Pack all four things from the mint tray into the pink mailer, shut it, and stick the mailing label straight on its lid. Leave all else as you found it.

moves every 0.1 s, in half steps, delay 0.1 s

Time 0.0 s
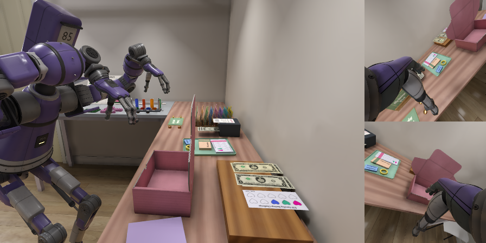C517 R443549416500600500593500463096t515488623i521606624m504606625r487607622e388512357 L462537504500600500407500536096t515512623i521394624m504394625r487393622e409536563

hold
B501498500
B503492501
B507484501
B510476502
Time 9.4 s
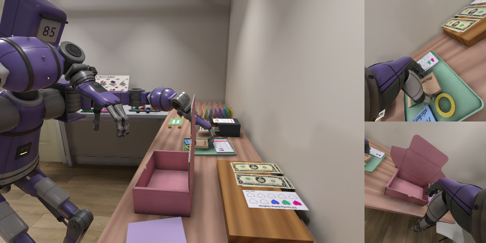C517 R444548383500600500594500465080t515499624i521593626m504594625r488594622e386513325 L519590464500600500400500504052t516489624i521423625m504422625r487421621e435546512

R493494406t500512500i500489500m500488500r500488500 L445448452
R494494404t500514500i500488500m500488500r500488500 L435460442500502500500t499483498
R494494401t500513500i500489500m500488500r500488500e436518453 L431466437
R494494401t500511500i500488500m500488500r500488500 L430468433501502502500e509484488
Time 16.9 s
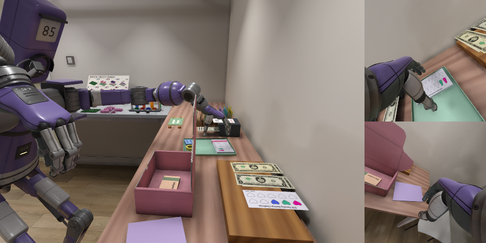C517 R441545330500600500594500465030t515525624i521569625m504569625r488570622e356525305 L539582465506600500400506495090t515506624i521401625m504400625r487400622e444543496

L518512504
L508506501
hold
hold
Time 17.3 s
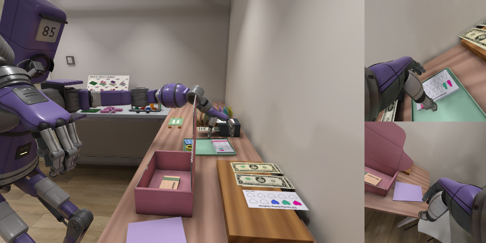C517 R441545331500600500594500465030t515525624i521569625m504569625r488570622e356525305 L541584465508600500400508495090t515506624i521401625m504400625r487400622e444544494

L499502498
hold
L500504500t500501500i500499500m500499500r500499500
L502518499500502500500
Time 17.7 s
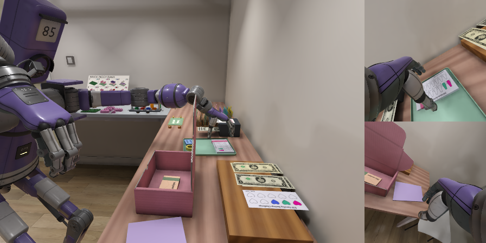C517 R441545331500600500594500465030t515525624i521569625m504569625r488570622e356525305 L541584465508600500400508495090t515506624i521401625m504400625r487400622e444544494

L503536498
L503542498500502500500
L502540499
L500530500
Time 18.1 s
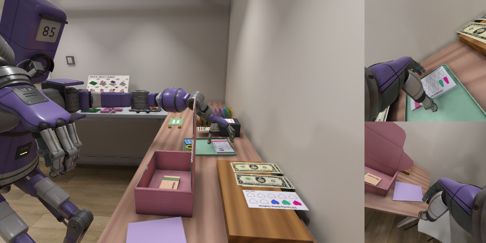C517 R441545330500600500594500465030t515525624i521569625m504569625r488570622e356525305 L542592465508600500400508497092t515507624i521400625m504400625r487399622e444547494

L500522500
L500516500
L500512500t500498500i500502500m500502500r500502500
L497512500t500494502i500504501
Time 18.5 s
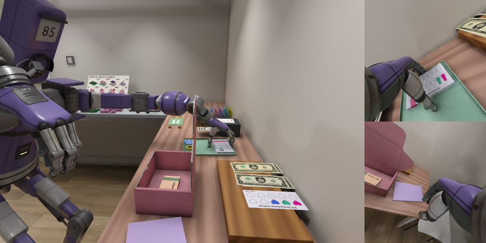C517 R440545330500600500594500465030t515525624i521569625m504569625r488570622e356525305 L542595465508600500400508497092t515507624i521400625m504400625r487399622e444549494

L496512501t501487502i500507501m500504501r500504500
L493512501t501483502i500508502m500506501
L491512502r500505500
L494514502502500499500t501486501
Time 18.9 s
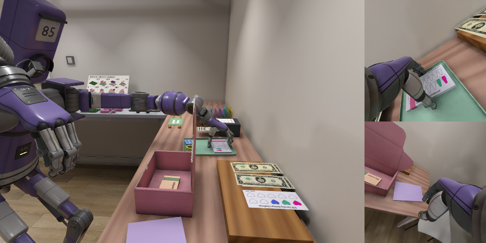C517 R440545330500600500594500465030t515525624i521569625m504569625r488570622e356525305 L540595465507600499400507497078t514499626i521408627m504405626r487404622e444549495

L497514502t501493501i500501500r500501500
L501510502t501490501i500503500m500501500r500501500
L504504502t501492501
L506504501t501492500i500502500r500502500
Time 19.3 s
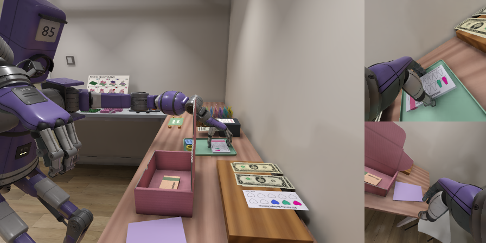C517 R440545330500600500594500465030t515525624i521569625m504569625r488570622e356525305 L540595465507600500400507497075t515497626i521408627m504406626r487406622e444549495

L506504501500500500500t500494500
L507508502501500507500t500496500
L506512501501500514500t500499500i500501500r500501500
L503510500t500501500i500500499
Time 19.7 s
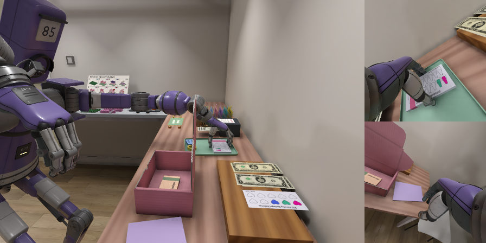C517 R440545331500600500594500465030t515525624i521569625m504569625r488570622e356525305 L541595465503600500400503497075t515496626i521407627m504406626r487408622e445549493

Lt500502499i500499499m500499499
Lt500505499i500497499m500497500r501500500
Lt501500500i500499500m500499500r500501500
Lt501493500i500504500m500503500
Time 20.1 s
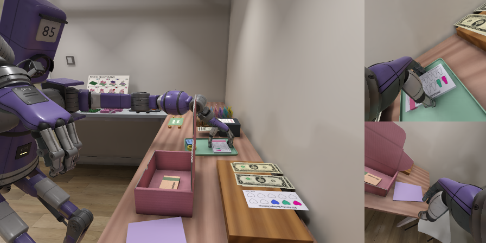C517 R441545331500600500594500465030t515525624i521569625m504569625r488570622e356525305 L541596465501600500400501497079t515499625i521406626m504405625r488407622e446549489

Lt501486500i500508500m500505500r500502500
Lt501486500r500502500
Lt500486500i500507500m500505500r500503500
Lt500486500i500509501m500505500
Lr500503500
Lt500485500
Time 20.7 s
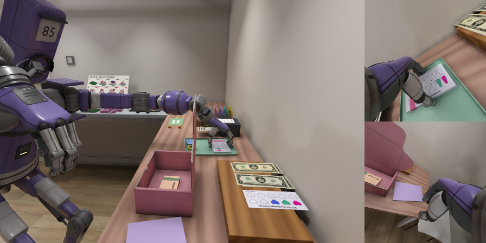C517 R441545330500600500594500465030t515525624i521569625m504569625r488570622e356525305 L541596465501600500400501497073t515497625i521410626m504408625r487408621e446549489

hold
L497496500
L494478499
L479458496
L454446493498502501500e483472556
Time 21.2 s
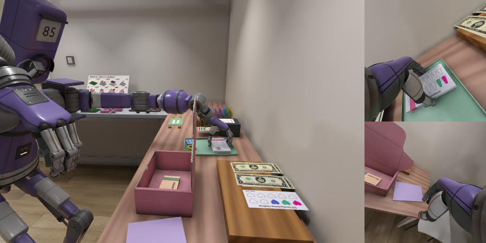C517 R441545330500600500594500465030t515525624i521569625m504569625r488570622e356525305 L539592464501600500400501497073t515497625i521409626m504408625r487408621e445547493

L427450488e472478572
L411460483501502502500e465484575
L403466479500504500500
L400474476500504503500
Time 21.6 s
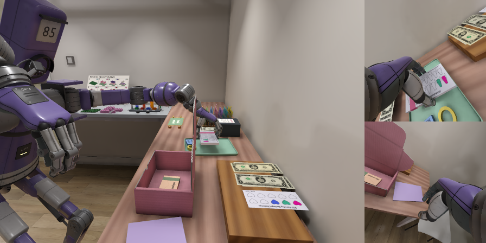C517 R441545331500600500594500465030t515525624i521569625m504569625r488570622e356525305 L524583462501600500400501498073t515497625i521409626m504408625r487408621e440543505

L400470469500504503500
L402472462500504503500
L411472450500504503500
L418472437500504503500
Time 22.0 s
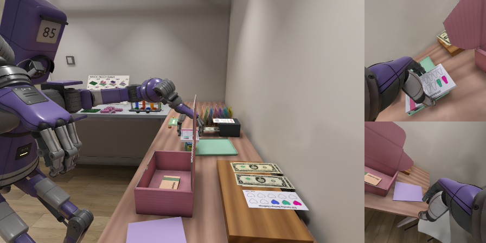C517 R441545331500600500594500465030t515525624i521569625m504569625r488570622e356525305 L502577454501600500400501501073t515497625i521409626m504408625r487408621e434542515

L433474423500504500500e518486474
L449476411500504500500e530482451
L462480403500504503500e539486432
L473484397500506503500e540488421
